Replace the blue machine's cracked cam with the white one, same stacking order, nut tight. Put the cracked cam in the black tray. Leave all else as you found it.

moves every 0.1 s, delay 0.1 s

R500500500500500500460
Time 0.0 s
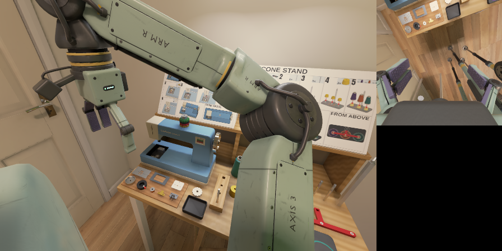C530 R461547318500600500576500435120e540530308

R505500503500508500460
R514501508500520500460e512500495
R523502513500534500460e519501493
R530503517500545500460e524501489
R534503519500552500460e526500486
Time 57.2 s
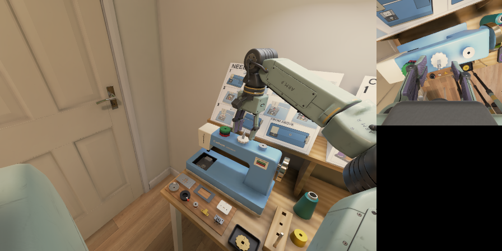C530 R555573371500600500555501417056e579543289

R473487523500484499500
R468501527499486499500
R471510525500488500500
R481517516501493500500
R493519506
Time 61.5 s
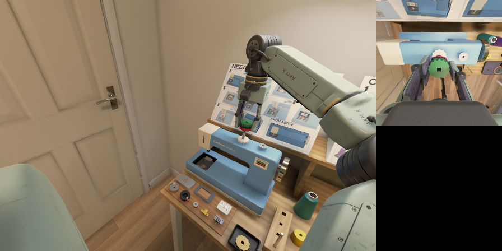C530 R555567370500600500577500436042e577541290

R500502500
R500505500
R500509501
R500511501
R500512500
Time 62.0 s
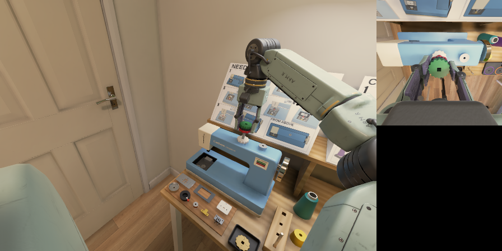C530 R555570371500600500577500436042e577542290

R500513499
R500514499
R500513500
R500511500
R500509500
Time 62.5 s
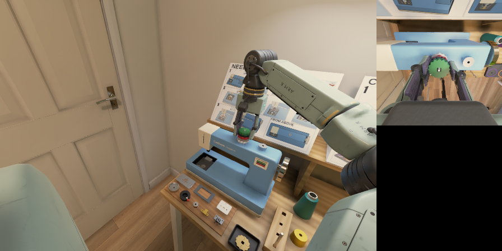C530 R555577370500600500577500436042e580546289

R500506500
hold
hold
R500501500500500500514
hold
hold
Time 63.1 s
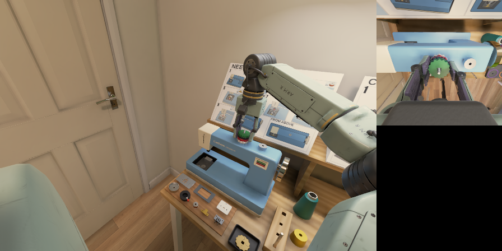C530 R555579370500600500577500436043e581547289

hold
hold
hold
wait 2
R500491500
R501481500
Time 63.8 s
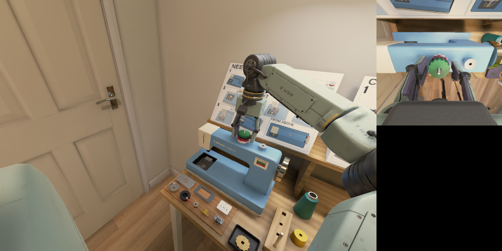C530 R555579370500600500577500436056e581547289

R503471497500497500500
R509467492500494500484
R521477483500493500500
R531492475500493500500
R530510475500494500500
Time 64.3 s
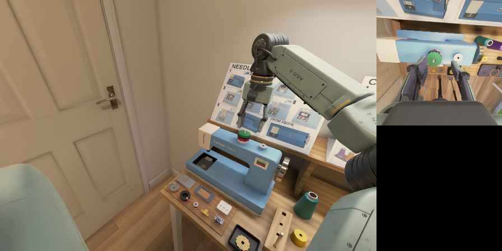C530 R560566367500600500581500441051e580542286

R523521481500496500500
R512525490499497500500
R504521497
R500512500
hold
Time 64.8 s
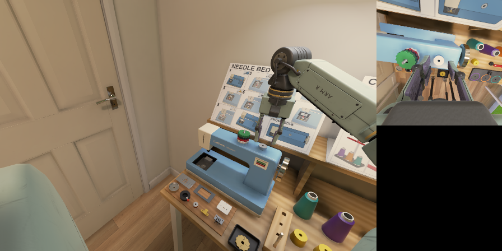C530 R569575359500600500585500448040e588547277

hold
hold
R500505500
R499511500
R500513501
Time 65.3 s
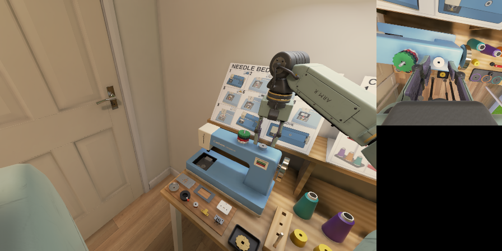C530 R569577359500600500585500448040e589548277

R500512501
R500507500
hold
hold
R500500500500500500460
hold
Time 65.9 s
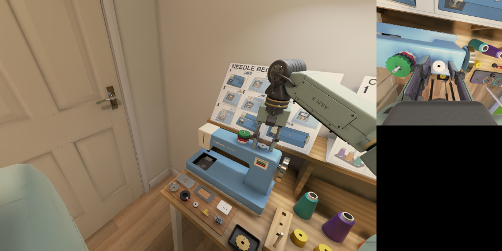C530 R569581359500600500585500448040e590550276

hold
hold
hold
hold
hold
